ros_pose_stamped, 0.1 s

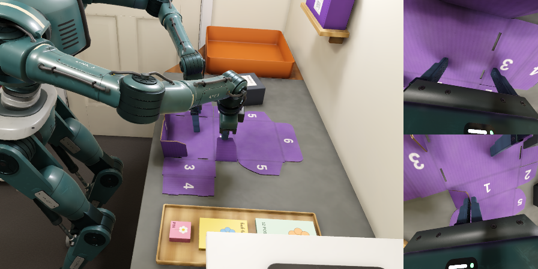R 555 -97 74, 3 25 -97, 6 97 26, 5. L 480 60 16, 14 -1 -99, 7 100 0, 100. Base. Camera 398 -955 738, 8 79 -61, 100 -5 7
right_pose: {position: {x: 0.5547, y: -0.0968, z: 0.0736}, orientation: {x: 0.031, y: 0.991, z: 0.128, w: 0.013}}
right_gripper: {position: 0.0049}
left_pose: {position: {x: 0.4802, y: 0.0595, z: 0.0159}, orientation: {x: 0.037, y: 0.997, z: -0.003, w: 0.071}}
left_gripper: {position: 0.0999}
base: {forward: 0.0000, left: 0.0000, turn_left: 0.000}

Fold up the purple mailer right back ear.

right_pose: {position: {x: 0.5559, y: -0.0836, z: 0.0467}, orientation: {x: 0.031, y: 0.992, z: 0.120, w: 0.013}}
right_gripper: {position: 0.0000}
left_pose: {position: {x: 0.4789, y: 0.0605, z: 0.0018}, orientation: {x: 0.042, y: 0.997, z: -0.008, w: 0.068}}
left_gripper: {position: 0.1000}
base: {forward: 0.0000, left: -0.0001, turn_left: 0.000}
